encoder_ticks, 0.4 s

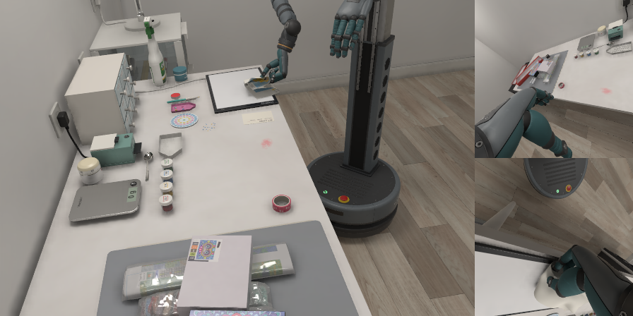R joints -28 51 -32 126 -12 -62 -59, 275 -278 769, 67 -60 -44, -1 58 -81, 0, tips 15 40 123, 16 54 124, 7 45 63, -10 43 56, -22 42 51. L joints 86 51 -76 115 60 -84 63, 478 150 1049, 0 0 -100, -100 0 0, 96, tips 15 12 123, 21 -106 124, 4 -106 125, -13 -107 122, -28 -104 102. Torso joints 761. Camera 1471 609 1459, -61 -54 -58, -61 78 -9
1734,2629,1689,3482,1908,1347,1372,0,15,40,123,16,54,124,7,45,63,-10,43,56,-22,42,51,3030,2625,1185,3361,2726,1087,2765,96,15,12,123,21,-106,124,4,-106,125,-13,-107,122,-28,-104,102,761

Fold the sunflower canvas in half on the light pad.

1848,2648,1641,3487,2077,1224,1217,0,16,48,121,18,47,121,7,45,63,-10,43,56,-22,42,51,3029,2625,1185,3361,2726,1087,2765,96,15,12,123,21,-106,124,4,-106,125,-13,-107,122,-28,-104,102,761
